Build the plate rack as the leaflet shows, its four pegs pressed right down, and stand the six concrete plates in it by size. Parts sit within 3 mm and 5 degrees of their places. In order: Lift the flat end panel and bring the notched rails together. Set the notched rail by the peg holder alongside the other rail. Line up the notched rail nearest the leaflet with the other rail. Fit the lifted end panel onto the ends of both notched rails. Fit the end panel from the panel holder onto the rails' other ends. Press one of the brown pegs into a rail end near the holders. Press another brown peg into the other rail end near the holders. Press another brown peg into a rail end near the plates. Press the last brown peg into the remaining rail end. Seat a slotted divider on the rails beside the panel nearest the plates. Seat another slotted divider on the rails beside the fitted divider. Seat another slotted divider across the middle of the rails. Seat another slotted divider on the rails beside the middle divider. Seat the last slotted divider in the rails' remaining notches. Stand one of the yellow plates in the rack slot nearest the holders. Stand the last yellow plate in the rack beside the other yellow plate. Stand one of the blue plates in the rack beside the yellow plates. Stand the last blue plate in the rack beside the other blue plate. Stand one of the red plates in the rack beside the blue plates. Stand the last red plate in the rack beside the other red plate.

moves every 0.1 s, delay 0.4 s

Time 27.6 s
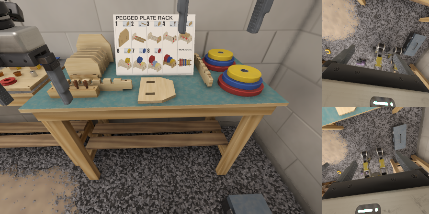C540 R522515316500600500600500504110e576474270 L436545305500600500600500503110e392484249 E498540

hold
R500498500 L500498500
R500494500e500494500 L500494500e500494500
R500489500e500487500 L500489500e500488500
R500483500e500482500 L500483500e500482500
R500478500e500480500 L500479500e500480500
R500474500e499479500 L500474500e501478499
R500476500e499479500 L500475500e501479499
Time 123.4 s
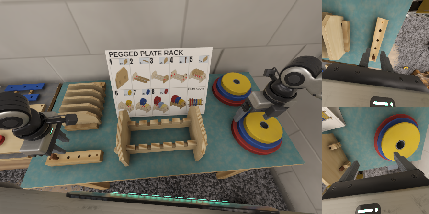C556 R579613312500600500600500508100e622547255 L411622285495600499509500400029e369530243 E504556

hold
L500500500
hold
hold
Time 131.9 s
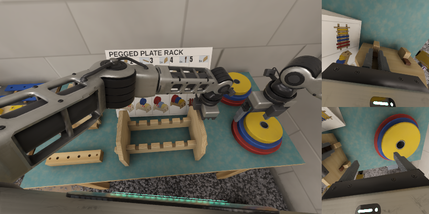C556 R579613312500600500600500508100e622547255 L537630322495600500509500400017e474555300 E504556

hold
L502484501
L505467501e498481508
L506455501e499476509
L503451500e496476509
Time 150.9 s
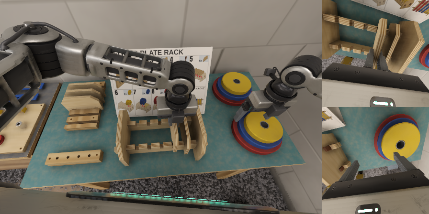C556 R579612312500600500600500508100e622547255 L509614307500600500600500508012e439545310 E504556

L500506500
hold
hold
hold
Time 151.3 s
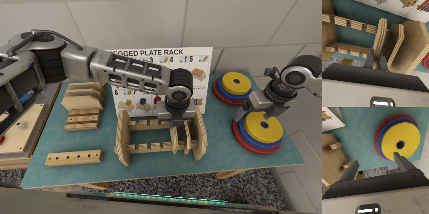C556 R579613312500600500600500508100e622547255 L509620307500600500600500508012e439547309 E504556

L500507500
L500513500
L500510500
L500503500500500500513
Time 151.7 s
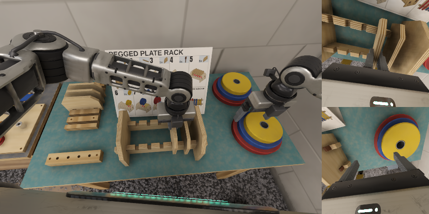C556 R579613312500600500600500508100e622547255 L509620307500600500600500508012e440547309 E504556

hold
hold
hold
hold
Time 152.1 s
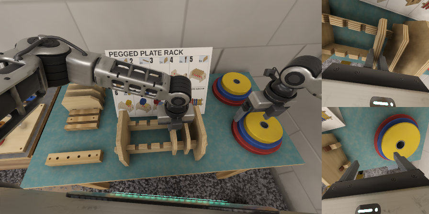C556 R579613312500600500600500508100e622547255 L509624307500600500600500508024e440549309 E504556

hold
L500485500
L498471500
L487467505500505500500
L475470509500511500500
L465477512500515500500
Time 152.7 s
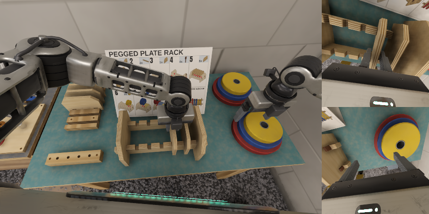C556 R579613312500600500600500508100e622547255 L509623306500600500600500508025e440548309 E504556

L461485514500518500500e462482495
L459490515499519500500
L458493515499518501500
L457497515500518501500
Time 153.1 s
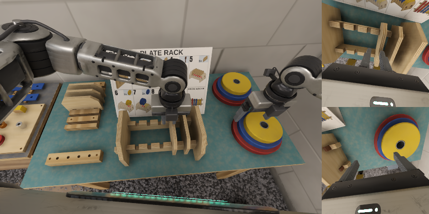C556 R579613312500600500600500508100e622547255 L499609310500600501600500494025e428540309 E504556

L457499515500519500500
L456501515500519500500
L456503515500518500500e469493481
L457503515500518501500
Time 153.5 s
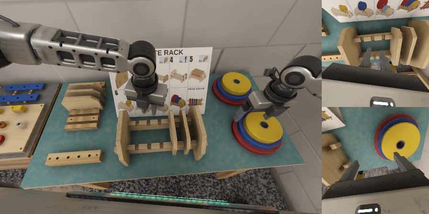C556 R579613312500600500600500508100e622547255 L483605315500600500595500470025e411535304 E504556

L457502516500519501500
L457503516500519500500
L456503515500518500500
L456504515500518500500
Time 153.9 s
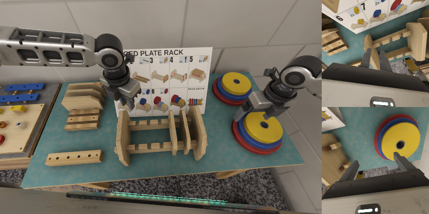C556 R579613312500600500600500508100e622547255 L462607323500600500581500442025e397533296 E504556

L458505515500519500500
L459507515500519501500
L459509515501519501500e491499489
L459513514501519500500e493501491
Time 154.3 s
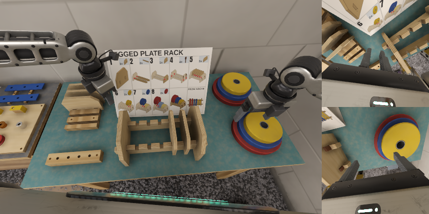C556 R579613312500600500600500508100e622547255 L445608329500600500565499424025e388532287 E504556

L460515514500518500500e495503493
L462518513500518500500e498504497
L465519512500517500500
L473516510501514500500
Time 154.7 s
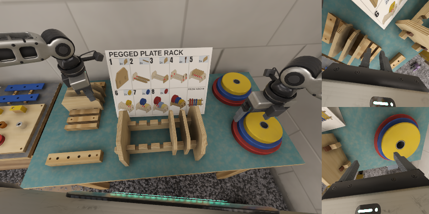C556 R579613312500600500600500508100e622547255 L426611335500600500540500408025e383533281 E504556

L482511507501510500500
L490505503
L497501501500501501500
hold
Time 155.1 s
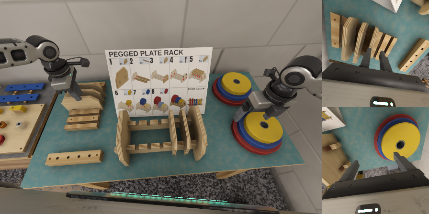C556 R579613312500600500600500508100e622547255 L409620341501600500513500401025e383535281 E504556

hold
hold
L501511502
L501522503
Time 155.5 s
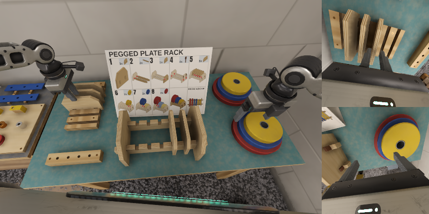C556 R579613312500600500600500508100e622547255 L406621342500600500509500400025e383535281 E504556

L501525501500501500500
L500520500
L500511500
hold
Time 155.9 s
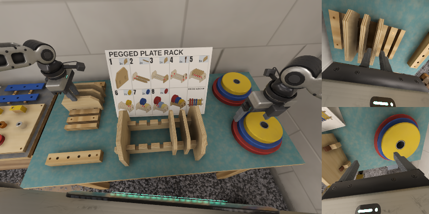C556 R579613312500600500600500508100e622547255 L407626342500600500509500400025e385538282 E504556

hold
L500500500500500500475
hold
hold
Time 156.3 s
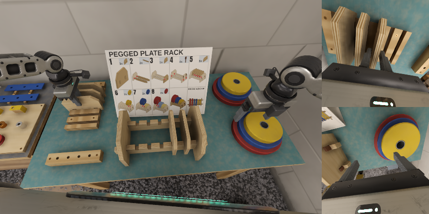C556 R579613312500600500600500508100e622547255 L407631343500600500508500400025e386540284 E504556

hold
hold
hold
L500486499
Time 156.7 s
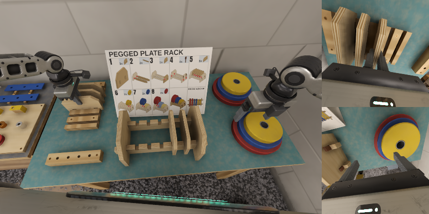C556 R579613312500600500600500508100e622547255 L407631343500600500508500400012e386540284 E504556

L501471499500499500500
L508461497500495500500
L516458493500490500500e492481492
L522458491500485500500
L527460489500482500500
L531464487499482500500
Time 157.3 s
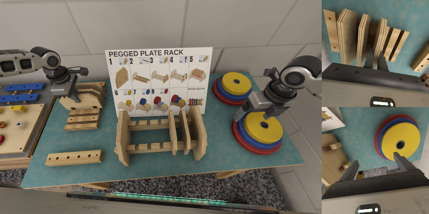C556 R579613312500600500600500508100e622547255 L408621342500600500511500401012e383536281 E504556

L533467487499482499500
L536473486500481499500
L539479484500481500500
Re500500501 L543485482499481500500e510492514
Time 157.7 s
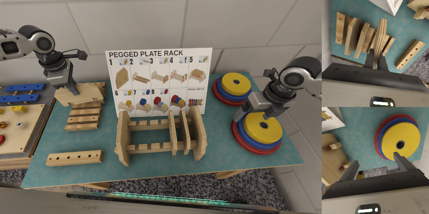C556 R579613312500600500600500508100e622547255 L418605338500600501533501405012e381530279 E504556

L545489482499481499500e515492518
L546492482500481499500
L546493481500481500500
L546494481500481500500
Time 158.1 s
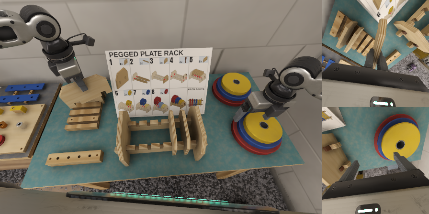C556 R579613312500600500600500508100e622547255 L437594330500600500561501421012e384527282 E504556

L547495481500481499500
L546496481500481499500
L544499482499481500500e532496523
L541506483500482500500
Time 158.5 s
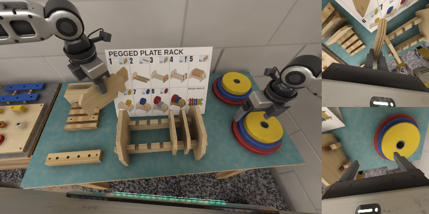C556 R579612312500600500600500508100e622547255 L455590323500600500579501438012e393524292 E504556

L538514485500481500500
L535524486500481499500
L532531487500481499500
L529534488500482499500
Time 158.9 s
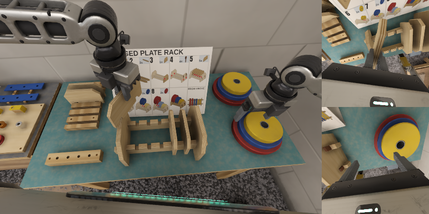C556 R579612312500600500600500508100e622547255 L475589315500600500593501463012e407524302 E504556

L526534489500484499500
L520528492500487500500
L515519494500490500500
L507509497
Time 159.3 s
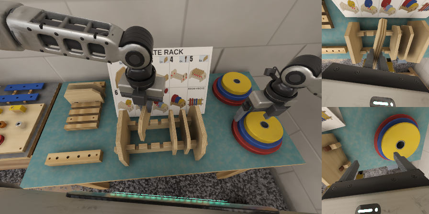C556 R579612312500600500600500508100e622547255 L491603309500600500600500494012e421532308 E504556

L502502499
hold
hold
hold
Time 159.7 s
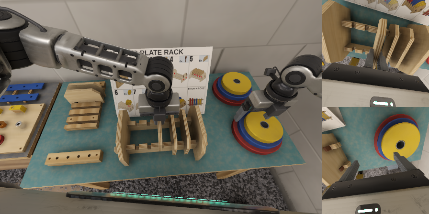C556 R579612312500600500600500508100e622547255 L498612306500600500600500509012e428538309 E504556

L499502499
L499506499
L499512499e502502500
L500515500e501506499
L500513500e501506499
L500508500
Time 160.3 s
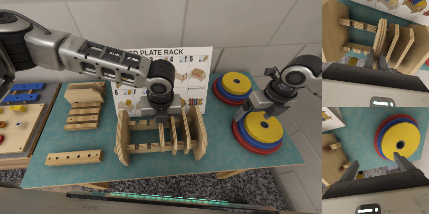C556 R579612312500600500600500508100e622547255 L498613306500600500600500508012e428539309 E504556

L500506500
L500505500
L500503500
L500501500
